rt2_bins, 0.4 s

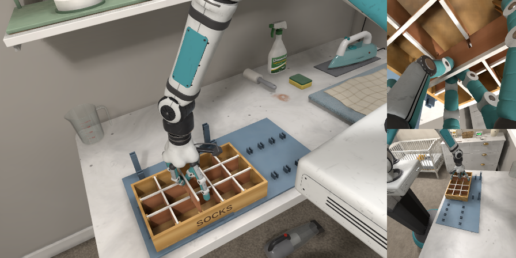R 470 301 119, 2 8 -100, 13 99 8, 1, tips 0 -8 147, 89 -29 145, 6 7 147, -5 6 149, -89 -30 145. Camera -40 501 712, 71 -36 -61, -53 -84 -13

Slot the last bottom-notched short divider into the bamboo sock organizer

0 127 128 125 128 124 128 223 128 128 128 128 128 128 128 128 128 128 128 128 128 128 128
